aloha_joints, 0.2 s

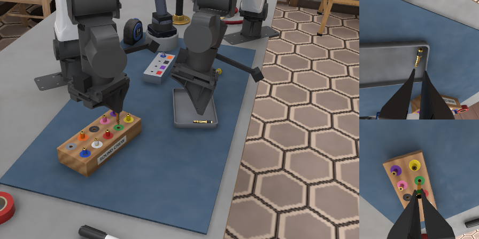R joints -7 13 96 71 90 60, 372 -300 91, 0 -1 -100, 92 40 0, 8. L joints 51 51 48 65 78 -75, 400 -110 44, 0 -34 -94, 79 -58 21, 15. Camera 1022 -548 583, -68 42 -60, 50 87 4
[0.888, 0.887, 0.842, 1.139, 1.359, -1.314, 0.20, -0.118, 0.228, 1.668, 1.244, 1.579, 1.044, 0.10]

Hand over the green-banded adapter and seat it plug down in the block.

[0.888, 0.891, 0.839, 1.141, 1.359, -1.314, 0.20, -0.118, 0.228, 1.668, 1.244, 1.579, 1.044, 0.00]
